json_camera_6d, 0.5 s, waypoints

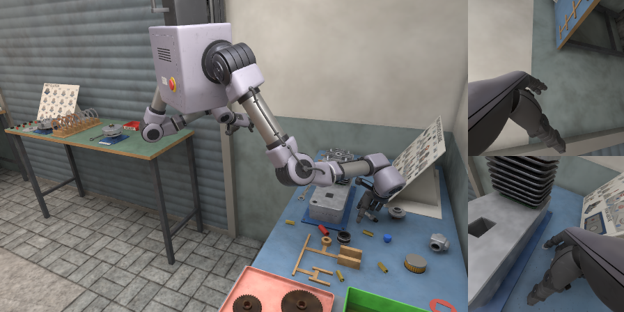R 470 212 1127, -27 86 43, 45 -28 85, 65, tips 15 -8 124, 25 101 126, 5 44 74, -11 40 66, -27 38 59. L 34 -126 1558, -7 40 92, -96 23 -17, 96, tips 15 12 123, 26 -105 124, 5 -106 125, -16 -106 122, -40 -102 103. Base. Camera 707, -6 -91 -42
{"right": {"position": [0.470, 0.212, 1.127], "rotation": [-0.849, -0.423, 0.316, 0.453, -0.277, 0.847], "gripper": 0.065, "thumb": [0.015, -0.008, 0.124], "index": [0.025, 0.101, 0.126], "middle": [0.005, 0.044, 0.074], "ring": [-0.011, 0.040, 0.066], "little": [-0.027, 0.038, 0.059]}, "left": {"position": [0.034, -0.126, 1.558], "rotation": [0.281, 0.889, -0.362, -0.957, 0.232, -0.174], "gripper": 0.096, "thumb": [0.015, 0.012, 0.123], "index": [0.026, -0.105, 0.124], "middle": [0.005, -0.106, 0.125], "ring": [-0.016, -0.106, 0.122], "little": [-0.040, -0.102, 0.103]}, "base": [0.000, 0.000, 0.000]}

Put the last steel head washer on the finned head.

{"right": {"position": [0.489, 0.211, 1.127], "rotation": [-0.861, -0.372, 0.347, 0.458, -0.271, 0.846], "gripper": 0.063, "thumb": [0.015, -0.009, 0.124], "index": [0.025, 0.100, 0.125], "middle": [0.005, 0.044, 0.073], "ring": [-0.011, 0.040, 0.066], "little": [-0.027, 0.038, 0.060]}, "left": {"position": [0.034, -0.126, 1.558], "rotation": [0.281, 0.889, -0.362, -0.957, 0.232, -0.174], "gripper": 0.096, "thumb": [0.015, 0.012, 0.123], "index": [0.026, -0.105, 0.124], "middle": [0.005, -0.106, 0.125], "ring": [-0.016, -0.106, 0.122], "little": [-0.040, -0.102, 0.103]}, "base": [0.000, 0.000, 0.000]}
